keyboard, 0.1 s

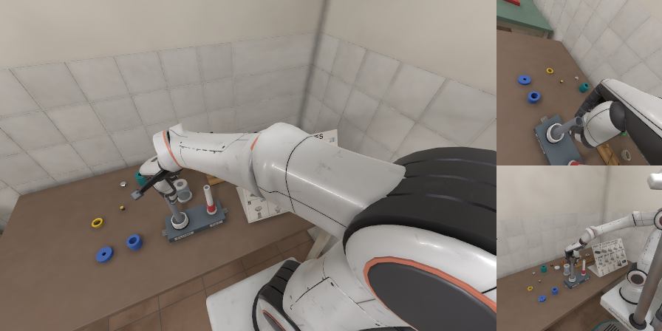R -260 537 387, 3 100 0, -80 2 60, 8, tips 22 46 177, 22 86 178, 10 64 89, -14 60 80, -31 60 72. Base. Camera 737, 0 71 70, 100 0 0

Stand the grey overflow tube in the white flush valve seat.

> x1 thumb 0 -4 1 index 0 4 1
